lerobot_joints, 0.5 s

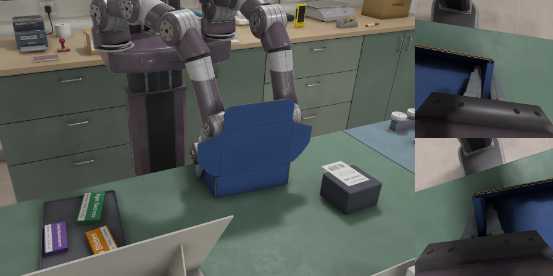R joints -23 77 14 66 13 46 17, 378 -13 23, -41 0 -91, 8 100 -4, 15. L joints 2 70 27 61 -7 49 0, 390 219 28, -46 7 -89, 7 100 5, 15. Torso joints 821. Base. Camera 1343 -424 689, -81 36 -46, 40 92 1
{"right_j1.pos": -23.1, "right_j2.pos": 77.2, "right_j3.pos": 13.9, "right_j4.pos": 66.3, "right_j5.pos": 12.9, "right_j6.pos": 46.1, "right_j7.pos": 17.3, "right_grip.pos": 16, "left_j1.pos": 1.8, "left_j2.pos": 70.3, "left_j3.pos": 27.2, "left_j4.pos": 60.6, "left_j5.pos": -6.7, "left_j6.pos": 49.5, "left_j7.pos": 0.2, "left_grip.pos": 16, "t1.pos": 821.2, "forward.pos": 0.0, "left.pos": 0.0, "turn_left.pos": 0.0}

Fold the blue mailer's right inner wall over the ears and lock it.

{"right_j1.pos": -22.5, "right_j2.pos": 80.3, "right_j3.pos": 12.3, "right_j4.pos": 63.4, "right_j5.pos": 13.5, "right_j6.pos": 52.6, "right_j7.pos": 17.1, "right_grip.pos": 36, "left_j1.pos": 1.8, "left_j2.pos": 72.1, "left_j3.pos": 26.1, "left_j4.pos": 59.2, "left_j5.pos": -6.9, "left_j6.pos": 53.0, "left_j7.pos": 0.8, "left_grip.pos": 36, "t1.pos": 819.4, "forward.pos": 0.0, "left.pos": 0.0, "turn_left.pos": 0.0}
